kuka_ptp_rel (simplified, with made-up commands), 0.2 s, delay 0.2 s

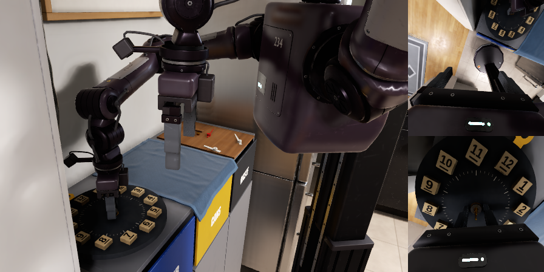R joints 78 20 -98 81 -76 -9 149, 486 -64 50, -1 0 -100, 4 -100 0, 34. L joints 148 46 -116 136 -74 40 160, 329 160 342, 0 0 -100, -28 -96 0, 110. Torso joints 869. Base. Camera 365 605 553, -14 -90 -40, -99 14 5

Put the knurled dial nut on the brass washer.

R: PTP_REL {A1 1.89, A2 -0.44, A3 -2.81, A4 0.12, A5 1.70, A6 2.42, A7 -22.57}
L: PTP_REL {A1 -0.04, A2 -0.01, A3 -0.03, A4 0.00, A5 0.03, A6 -0.06, A7 0.01}
